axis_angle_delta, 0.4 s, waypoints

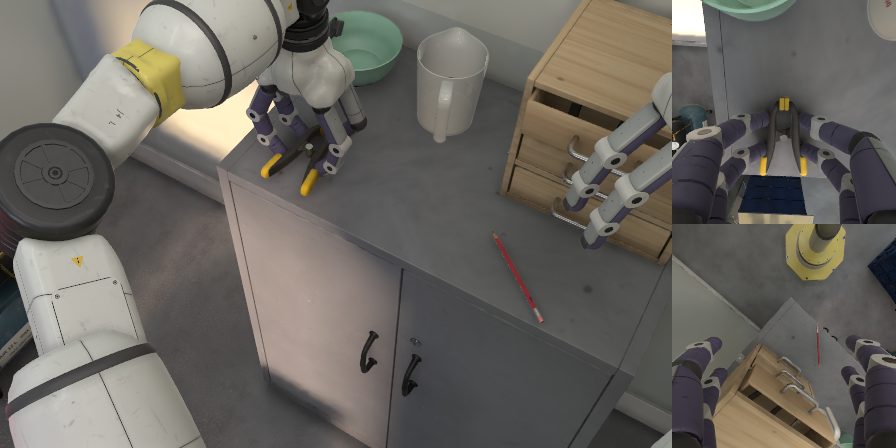R 675 0 249, 0 0 -100, -46 89 0, 202, tips 29 -117 235, 29 116 235, -29 116 235, -29 -116 235. L 836 539 28, 0 0 -100, -24 -97 0, 46, tips 29 35 235, 29 -36 234, -29 -43 235, -29 42 235. Camera 1 220 985, 57 19 -80, 29 -96 -2

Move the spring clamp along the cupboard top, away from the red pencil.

right position: 0.0 0.0 0.0
left position: 0.0 0.0 0.7; gripper: 7.5; thumb: 0.0 2.1 0.0; index: 0.0 -2.0 0.0; middle: 0.0 -1.8 0.0; ring: 0.0 1.8 0.0
